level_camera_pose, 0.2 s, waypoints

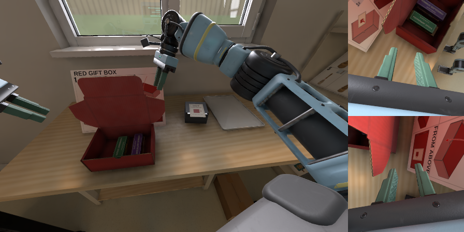R -67 207 460, -33 93 -17, -46 0 89, 31. L -411 222 281, 51 82 26, 46 0 -89, 31. Base. Head -25 39. Camera 439, 0 63 78, 100 0 0
R483552365467593483454500589031 L397555320551582526546500411031 B500500500 E500500

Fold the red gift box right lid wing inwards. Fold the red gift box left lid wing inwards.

L397556320 B500533468
